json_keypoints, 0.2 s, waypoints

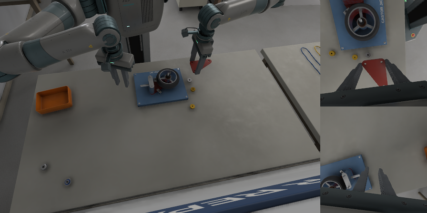R 442 -194 919, 0 -1 -100, -59 -80 1, 32. L 441 179 879, 0 0 -100, -98 19 0, 76. Base. Camera 896 -216 1508, -42 20 -88, 38 92 2
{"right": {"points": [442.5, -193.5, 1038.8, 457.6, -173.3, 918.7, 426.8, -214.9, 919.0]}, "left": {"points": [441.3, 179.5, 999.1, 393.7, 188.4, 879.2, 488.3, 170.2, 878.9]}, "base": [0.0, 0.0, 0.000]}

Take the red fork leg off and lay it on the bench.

{"right": {"points": [440.4, -119.5, 1036.1, 455.4, -98.4, 916.1, 424.6, -140.1, 916.1]}, "left": {"points": [441.8, 220.5, 950.1, 399.1, 229.2, 830.3, 483.9, 212.9, 830.0]}, "base": [0.1, 0.2, 0.000]}
